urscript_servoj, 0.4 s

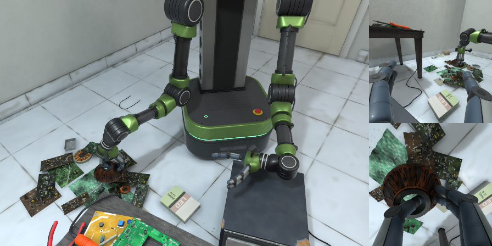R joints 49 4 94 -24 -69 -139, 353 -587 171, -1 5 -100, -6 100 5, 16, tips 0 -15 145, 12 18 146, -12 18 145. L joints -14 21 60 83 -105 -12, 534 -135 320, 17 -98 -4, -98 -17 -7, 126, tips 0 75 145, 12 -74 147, -12 -74 147. Torso joints 20. Camera 1101 -310 1063, -75 5 -66, 10 99 -3
servoj([0.8493, 0.0717, 1.6321, -0.4131, -1.1975, -2.4330]) # right
rq_move(223) # right
set_thumb([0.000, -0.015, 0.145]) # right
set_index([0.012, 0.018, 0.146]) # right
set_middle([-0.012, 0.018, 0.145]) # right
servoj([-0.2489, 0.3596, 1.0547, 1.4561, -1.8289, -0.2112]) # left
rq_move(0) # left
set_thumb([0.000, 0.075, 0.145]) # left
set_index([0.012, -0.074, 0.147]) # left
set_middle([-0.012, -0.074, 0.147]) # left
set_torso([0.020])

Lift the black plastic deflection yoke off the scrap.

servoj([0.6249, -0.0055, 1.8692, -0.3222, -1.3466, -2.5891]) # right
rq_move(253) # right
set_thumb([0.000, 0.011, 0.131]) # right
set_index([0.012, -0.004, 0.136]) # right
set_middle([-0.012, 0.002, 0.139]) # right
